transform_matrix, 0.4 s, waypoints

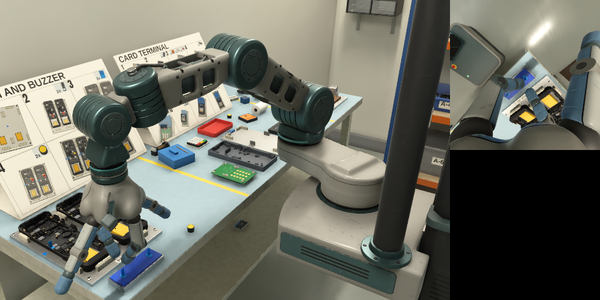R 341 440 69, 0 0 -100, 100 -1 0, 9, tips 0 -14 157, 124 0 138, 0 14 158, -124 0 138. Base. Camera -164 855 586, 50 -75 -44, -83 -55 0
matrix: 0.011 1.000 0.003 0.341 1.000 -0.011 0.001 0.440 0.002 0.003 -1.000 0.069; gripper: 0.009; thumb: 0.000 -0.014 0.157; index: 0.124 0.000 0.138; middle: 0.000 0.014 0.158; ring: -0.124 0.000 0.138
base: 0.000 0.000 0.000

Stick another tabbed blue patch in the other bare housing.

matrix: 0.011 1.000 0.001 0.340 1.000 -0.011 0.001 0.441 0.001 0.001 -1.000 0.037; gripper: 0.010; middle: 0.000 0.015 0.157
